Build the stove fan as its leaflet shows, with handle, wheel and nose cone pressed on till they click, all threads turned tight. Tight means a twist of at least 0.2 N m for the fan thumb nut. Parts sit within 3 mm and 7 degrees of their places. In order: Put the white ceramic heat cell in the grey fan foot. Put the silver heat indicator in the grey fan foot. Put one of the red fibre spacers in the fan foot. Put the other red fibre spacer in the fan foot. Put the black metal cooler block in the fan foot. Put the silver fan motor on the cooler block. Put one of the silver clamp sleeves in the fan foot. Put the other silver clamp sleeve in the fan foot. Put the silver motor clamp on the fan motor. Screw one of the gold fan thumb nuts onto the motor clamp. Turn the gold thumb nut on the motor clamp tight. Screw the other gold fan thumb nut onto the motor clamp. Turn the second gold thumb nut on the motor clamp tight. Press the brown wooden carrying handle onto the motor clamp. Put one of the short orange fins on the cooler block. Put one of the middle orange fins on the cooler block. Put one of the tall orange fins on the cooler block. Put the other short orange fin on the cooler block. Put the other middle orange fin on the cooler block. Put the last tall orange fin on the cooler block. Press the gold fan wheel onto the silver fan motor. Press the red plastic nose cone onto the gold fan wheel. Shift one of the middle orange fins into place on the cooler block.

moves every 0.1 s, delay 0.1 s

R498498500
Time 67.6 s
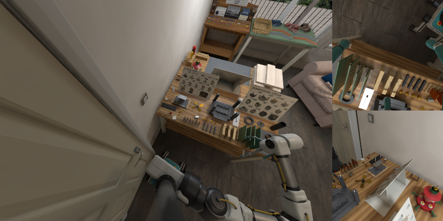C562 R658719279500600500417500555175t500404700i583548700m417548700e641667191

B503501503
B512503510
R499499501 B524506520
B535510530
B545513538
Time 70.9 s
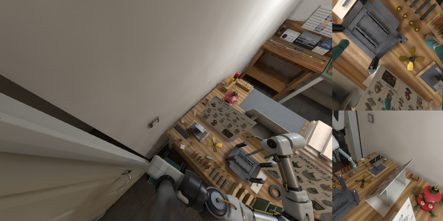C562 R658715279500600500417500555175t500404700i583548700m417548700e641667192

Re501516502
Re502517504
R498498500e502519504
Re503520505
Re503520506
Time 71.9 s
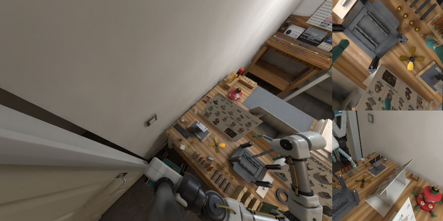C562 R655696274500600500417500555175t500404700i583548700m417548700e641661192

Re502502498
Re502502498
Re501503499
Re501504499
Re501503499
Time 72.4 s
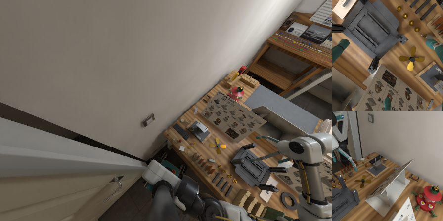C562 R652686269500600500417500555175t500404700i583548700m417548700e638652188

R498500499
hold
hold
hold
hold
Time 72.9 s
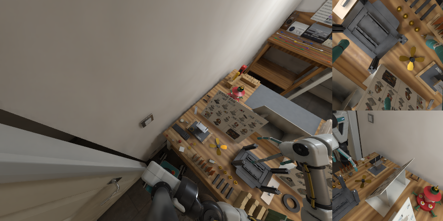C562 R652683268500600500417500555175t500404700i583548700m417548700e637650187

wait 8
R498498500
hold
hold
hold
hold
R498498501
R496498505502499500500
R493497511504499499500
R489496518506498499500
R485494526507498499500
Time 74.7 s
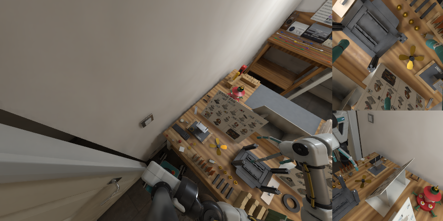C562 R651683271500600502416499554175t500404700i583548700m417548700e638650187

R481493533509497499500
R477491539512496500500
R472489544514495500500
R465485549516494500500
R459482554517493501500
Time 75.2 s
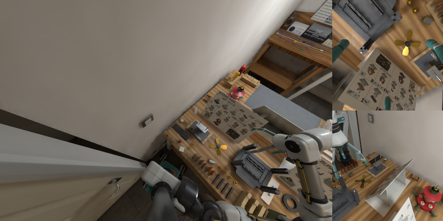C562 R643680287501599517413492549175t500404700i583548700m417548700e639649193

R452480558519492502500
R445476559521491503500
R437473559522490503500
R428469558523489504500
R420466555523488506500
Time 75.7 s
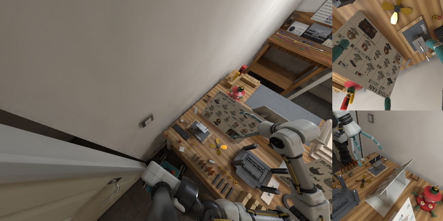C562 R622671312495590543409478535175t500404700i583548700m417548700e640649204

R412464551523486508500
R405462544523485509500
R400462537522483510500
R397463529522482510500
R398467520521480509500
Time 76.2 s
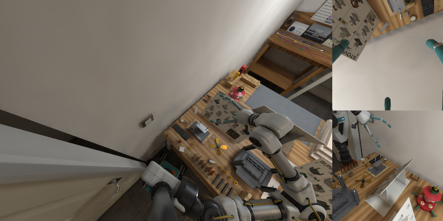C562 R584655334475571566408462506175t500404700i583548700m417548700e640651221

R404472513522479507500e497468500
R417481507523478502500e490418465
R439491503524479494500e477378438
R464503501526479487500e472389438
R487514501528480479500e473415446
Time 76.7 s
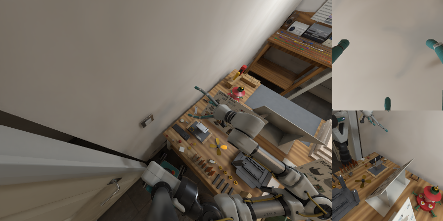C562 R549645340454551572412463470175t500404700i583548700m417548700e636627217

R504519499530480473500e478442453
R510518494531480470500e484466463
R505508491528480472500e489480474
R493495492525481477500e491484484
R480481493522482481500e490483493
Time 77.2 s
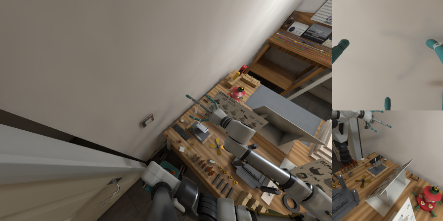C562 R549650339449539577420512441175t500404700i583548700m417548700e629611204

R469472492520482484500e489482499
R460468489517481487500e489482503
R452469484514479488500e489482506
R446474477511476487500e489483510
R442483469508473486500e490485514
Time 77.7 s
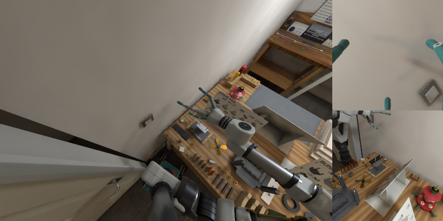C562 R534638335437532570444544430175t500404700i583548700m417548700e624602206

R442495461504470483500e491488517
R447507454501467480500e492490520
R456519449498466476500e493492523
R469528447496466474500e494494525
R483534449494469472500e495497526
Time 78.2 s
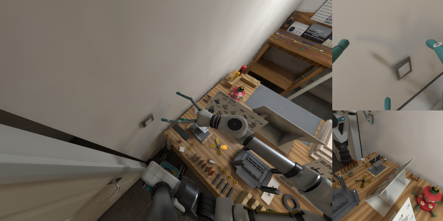C562 R512639316423549541492556417175t500404700i583548700m417548700e620596215

R497536455494472471500e495498526
R509535462494476470500e495499525
R519532470494480470500e495499524
R527528477494484470500e494500523
R532523485495488470500e494500522
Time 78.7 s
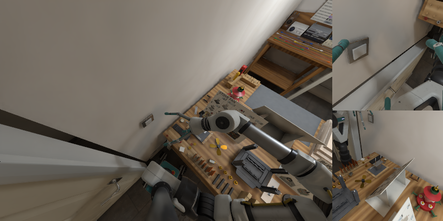C562 R514656297441580510542541419175t500404700i583548700m417548700e617595225

R534518491496491472500e494500520
R534513496497494473500e495500518
R534509499498496476500e495500516
R532506501499497478500e496501514
R529502503500498480500e497501512
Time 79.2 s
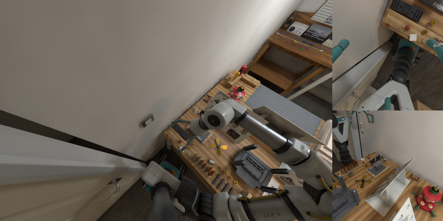C562 R531664293473596500562517423175t500404700i583548700m417548700e615595233

R526500504500500482500e497501511
R522498504500500485500e497501509
R517498504500501488500e498501507
R513497503500501490500e499501505
R509498502501501493500e499501504
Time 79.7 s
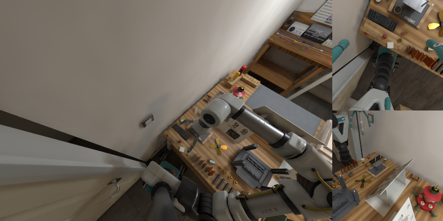C562 R543664294495600500565503424175t500404700i583548700m417548700e613595237

hold
R501499500500500498500
hold
hold
hold
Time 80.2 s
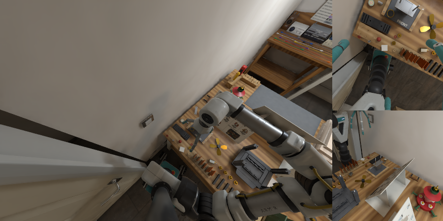C562 R545664295500600500564500423175t500404700i583548700m417548700e613595238

hold
hold
R497498499
hold
hold
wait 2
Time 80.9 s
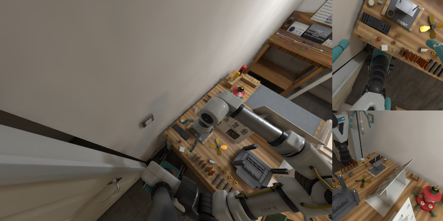C562 R545664294500600500564500423175t500404700i583548700m417548700e613595238

R497509499t500504500i496498500m504498500
R496520498t500510500i491495500m509495500
R494536496t500512500i490494500m510494500
R493547495t500511500i490494500m510494500
R492556494t500511500i490494500m510494500e507515512
R490560492t500511500i490495500m510495500
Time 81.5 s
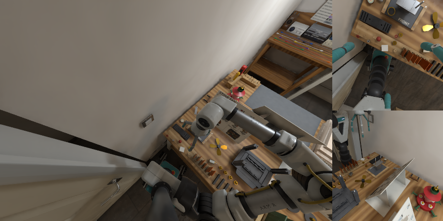C562 R544676293500600500564500423150t500418700i570541700m430541700e615599242

R488562490t500511500i490495500m510495500
R487562489t500511500i490494500m510494500
R486562489t500511500i491494500m509494500e498516525
R486562489501500500500t500511500i490494500m510494500
R488562490t500511500i490494500m510494500
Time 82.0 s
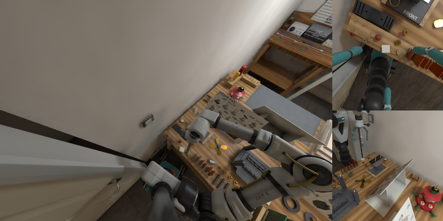C562 R539702290500600500564500423113t500437700i555531700m445531700e614605252

R491563492t500511500i490494500m510494500
R495563496t500512500i490494500m510494500e495525530
R497563497t500512500i490494500m510494500
R498560498t500512500i490494500m510494500
R498554499t500512500i489494500m511494500
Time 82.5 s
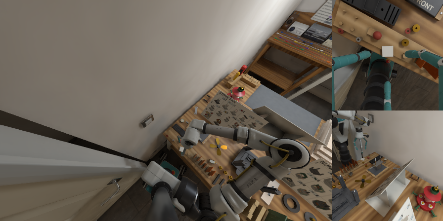C562 R537729287500600500564500423076t500456700i539522700m461522700e611615265

R499543499t500501500i499499500m501499500
R499532500t500511498i486492497m514492497
R498519499t500503500i498499500m502499500
Rt500505500i496498500m504498500
Rt500510498i488493498m512493498
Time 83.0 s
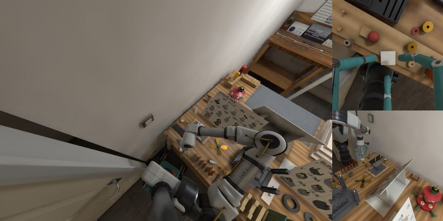C562 R537744287500600500564500423050t500468699i527515699m473515699e609623272

Rt500501500i499500500m501500500
R499499500
hold
Ri503502501m497502501
R499503500e498501501
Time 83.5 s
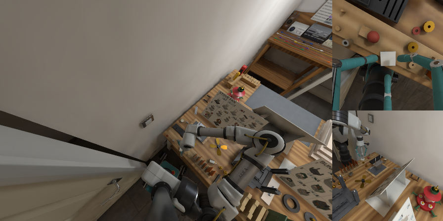C562 R537744287500600500564500423049t500469699i527516699m473516699e609623272

R500511500500499500500
R500517500500498500500
R500518500
R500516500
R499514500
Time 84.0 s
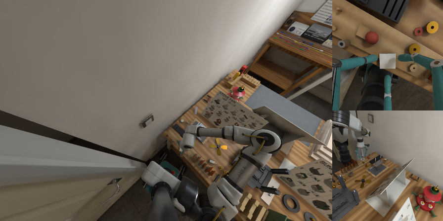C562 R537750287500600500565500424051t500468699i528516700m472516700e609627274

R499510499
R499506499
hold
hold
Rt500505500i495497500m505497500
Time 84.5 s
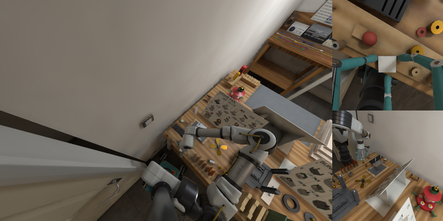C562 R538753287500600500566500424051t500468699i528516700m472516700e608629275

hold
Rt500505500m505497500
Rt500500501i499499500m505497500
Rt500499500m505497500
Rt500502499i498499499m501499499
Rt500507498i492496498m505497498
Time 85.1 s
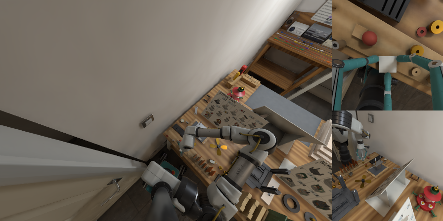C562 R538753287500600500565500424041t500472700i524514700m479512700e608629275

Rt500509498i490494497m509495497
hold
Rt500506499i492494498
Rm507496498
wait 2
R499493500
R499485501
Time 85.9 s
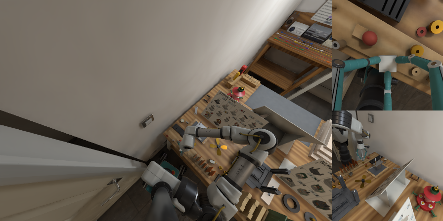C562 R538753287500600500565500424033t500476699i521513699m482510698e609628275

R501473503
R505464506500502499500e510476479
R511454511500504499500e514472470
R517448517500506500500e517473463
R522445522500509500500
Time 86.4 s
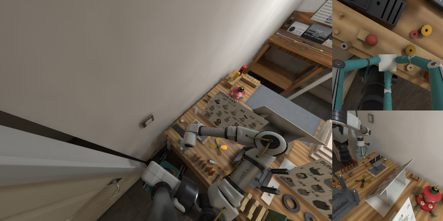C562 R540740289501600501563500423032t500476699i521513699m484509698e612619266

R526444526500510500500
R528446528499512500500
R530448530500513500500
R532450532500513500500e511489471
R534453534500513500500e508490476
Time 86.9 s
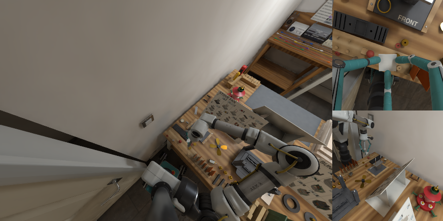C562 R553716302500600500549500413031t500476699i521513699m484509698e619612251

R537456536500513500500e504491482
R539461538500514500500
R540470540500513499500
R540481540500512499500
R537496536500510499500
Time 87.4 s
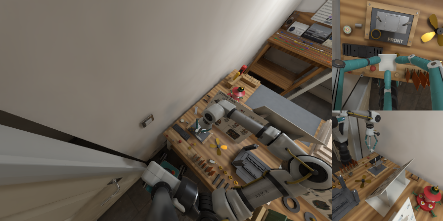C562 R568702316500600500533500406029t500476699i519514699m487507697e620610247

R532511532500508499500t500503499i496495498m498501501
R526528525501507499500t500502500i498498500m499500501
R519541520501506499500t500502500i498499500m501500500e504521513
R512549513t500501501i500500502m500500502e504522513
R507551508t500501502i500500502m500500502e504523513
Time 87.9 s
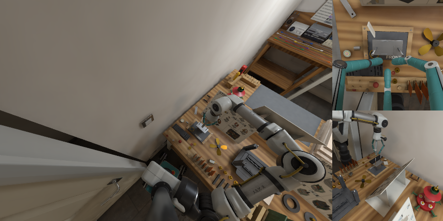C562 R580711328500600500522500403018t500483698i513508697m488507697e621617252

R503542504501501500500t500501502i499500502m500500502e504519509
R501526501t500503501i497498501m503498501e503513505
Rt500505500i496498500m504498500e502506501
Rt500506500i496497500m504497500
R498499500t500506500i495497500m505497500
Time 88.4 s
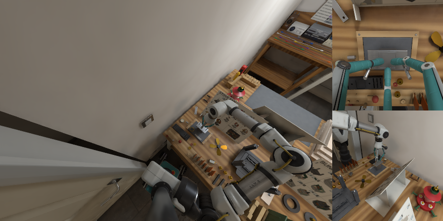C562 R582724329500600500521500402010t500487700i510506700m491505699e621622255

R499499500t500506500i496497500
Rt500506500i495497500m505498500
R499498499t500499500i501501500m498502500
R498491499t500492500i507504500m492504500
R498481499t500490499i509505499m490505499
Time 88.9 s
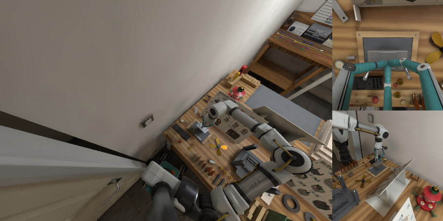C562 R582724329500600501521500402002t500492700i507504700m494504700e621622254

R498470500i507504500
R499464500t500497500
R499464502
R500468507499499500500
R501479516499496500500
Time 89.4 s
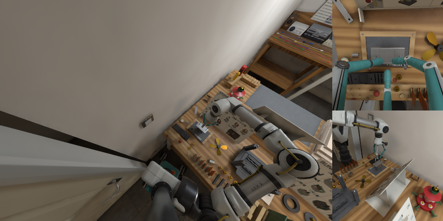C562 R582712329500600501521501402022t500483700i515509700m485508699e621617252

R503491525499493500500
R505505537500488500500e489512526
R507517545500483500500
R508527549501479500500
R508535550501476500500
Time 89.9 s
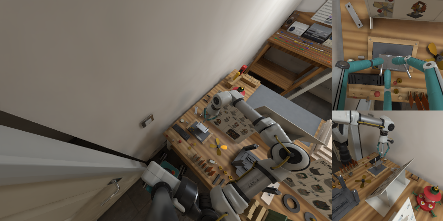C562 R585713344500600499539500408022t500483700i515509700m485509699e616622263

R507540548501474499500
R507544545501474499500
R506545539501477499500
R505545532501482500500
R503539522501488500500
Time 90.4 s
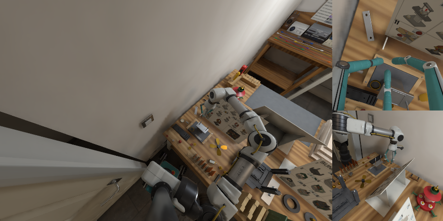C562 R588731362499600499567500426022t500483700i515509700m485509699e609638277

R501531513501493499500
R500520506
hold
hold
hold
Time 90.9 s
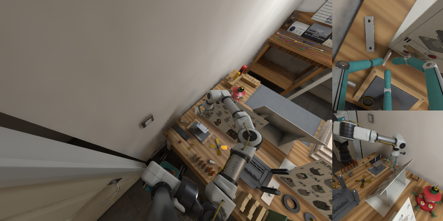C562 R589740366500600500572500430022t500483700i515509700m485509699e607645281

hold
R499507499
R499514499500499500500
R499519499
R499517499
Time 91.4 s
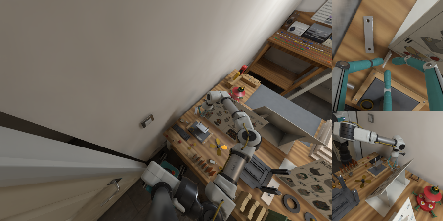C562 R589744365500600500572500431022t500483700i515509700m485509699e607647281

R499514499
R499512499
hold
R498504500
R498500500
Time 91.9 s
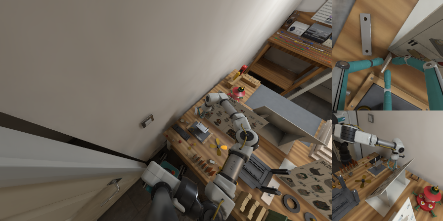C562 R589749365500600500572500431022t500483700i515509700m485509699e606650281

Rt500503500i497499500m502499501
Rt500505500i495497500m504498501
Rt500505500m504498500
Rt500505500i495497500m505497500
Rt500505500i495497500m505497500
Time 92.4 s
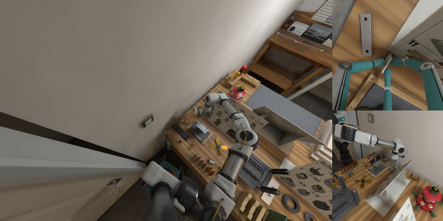C562 R589749365500600500572500431011t500489700i510506700m489506700e606650281

Rt500505500i495497500m505497500
Rt500501500i499499500m505497500
Rm506496499
Rt500504499i497498499m503498499
Rt500510497i490494496m508495496
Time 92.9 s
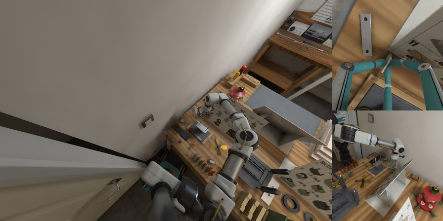C562 R589749365500600500572500431004t500490700i507505700m494504700e606650281

Rt500516494i483490492m514491492
Rt500517493i481487490m519487490
Ri482487491
Rm517487491
Ri483488492
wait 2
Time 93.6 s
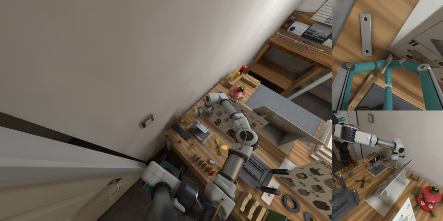C562 R589749365500600500572500431000t500492699i504504699m496504699e606650281

R499494499
R499489499e499493500
R498483499
R497481498
R496480498i484487492
R497482498
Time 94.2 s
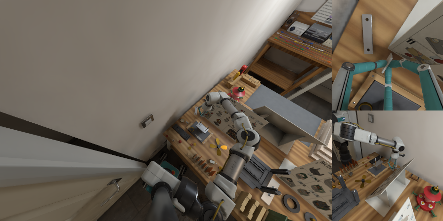C562 R589743365500600500572500431000t500492699i504504699m496504699e607645281

R497487498
Rm516486492
hold
hold
hold
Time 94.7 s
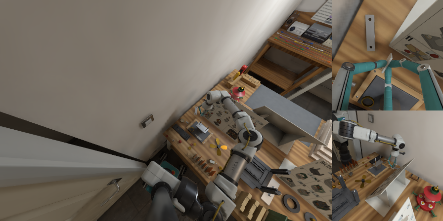C562 R588740365500600500572500431000t500492699i504504699m496504699e607644280

R498488495502504499500
R496476489504510497500
R493460480509522493500
R490451471514533490500
R488448466519543489500
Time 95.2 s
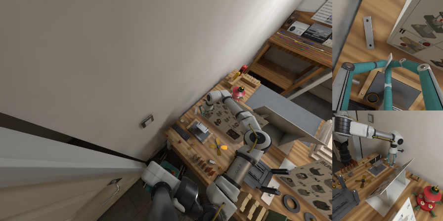C562 R587730360507599508557502418000t500492699i504504699m496503699e610632273

R487449462523547489500e495428466
R487453462526549492500e486430468
R487457461529549494500
R487462459531548497500
R486466457533545499500i485486492m515486492e481456476
